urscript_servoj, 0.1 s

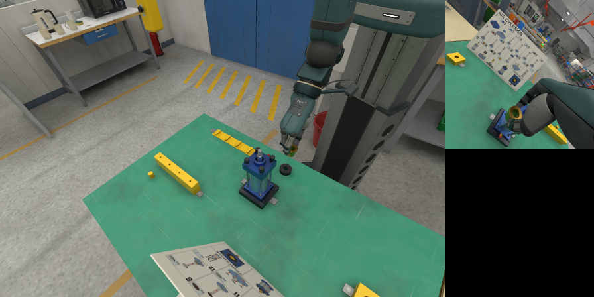R joints -21 52 129 -38 0, 461 170 218, 0 0 -100, 93 36 0, 15, tips 15 25 124, 15 65 126, 6 45 62. Torso joints 937. Base. Camera 756 463 645, -23 -65 -72, -90 43 -11
servoj([-0.3655, 0.9022, 2.2539, -0.6597, 0.0024])
rq_move(214)
set_thumb([0.015, 0.025, 0.124])
set_index([0.015, 0.065, 0.126])
set_middle([0.006, 0.045, 0.062])
set_torso([0.937])
set_base([0.000, 0.000, 0.0000])

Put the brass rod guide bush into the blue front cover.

servoj([-0.3033, 0.8022, 2.2303, -0.5361, -0.0034])
rq_move(255)
set_thumb([0.016, 0.040, 0.121])
set_index([0.017, 0.051, 0.122])
set_middle([0.006, 0.044, 0.063])
set_base([0.000, 0.000, -0.0001])
